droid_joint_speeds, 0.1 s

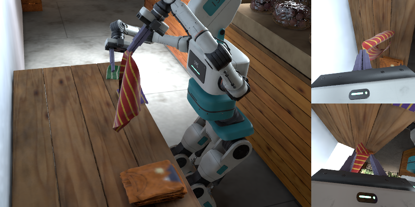R joints 81 53 -58 95 -58 71 -57, 507 -111 1047, 14 82 -56, -97 -1 -26, 56. L joints 140 25 -87 77 -81 100 -36, 513 130 1264, 61 1 -79, -79 -1 -61, 2. Torso joints 261. Base. Camera 864 1447 1864, -29 -80 -53, -95 30 6

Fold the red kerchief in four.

[0.00, 0.00, 0.00, 0.00, 0.00, 0.00, 0.00, 0.56, 0.00, 0.00, 0.00, 0.00, 0.00, 0.00, 0.00, 0.97, 0.000, 0.000, 0.000, 0.00]
